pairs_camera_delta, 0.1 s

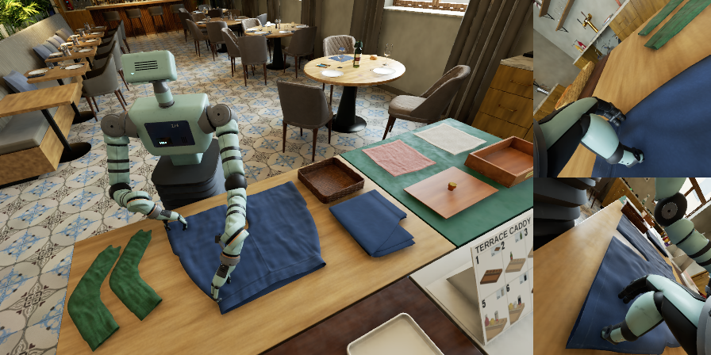R -385 215 1119, 6 79 62, 100 -9 1, 50, tips 13 8 105, 18 71 106, 4 71 105. L -147 380 887, 6 78 62, 45 -57 68, 51, tips 13 -7 105, 18 -71 105, 4 -71 105. Base. Camera 853, -6 -78 -62

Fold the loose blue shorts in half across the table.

R: position x=+0 y=+1 z=+1 grip=-2 thumb thumb_x=+0 thumb_y=+1 thumb_z=+0 index index_x=+0 index_y=-2 index_z=+0 middle middle_x=+0 middle_y=-2 middle_z=+0 | L: position x=+0 y=+0 z=+1 grip=-4 thumb thumb_x=+0 thumb_y=-3 thumb_z=+0 index index_x=+0 index_y=+3 index_z=+0 middle middle_x=+0 middle_y=+2 middle_z=+0 | base forward=+0 left=+0 turn_left=+0.0
